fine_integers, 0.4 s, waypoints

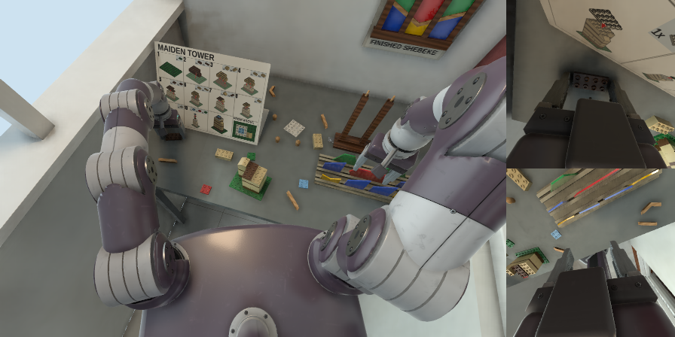R 281 -342 220, 1 0 -100, -58 -82 0, 71. L 589 280 16, 0 0 -100, -3 -100 0, 75. Base. Camera 7 -4 789, 47 -3 -88, -6 -100 0
28082,-34204,21956,29935,-9501,192,7053,58888,28027,1558,31368,-492,4,7509,0,0,0

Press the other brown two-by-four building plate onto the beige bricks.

28084,-34209,21953,29939,-9503,203,7053,58880,28020,1560,31370,-494,-25,5310,1,-2,-1
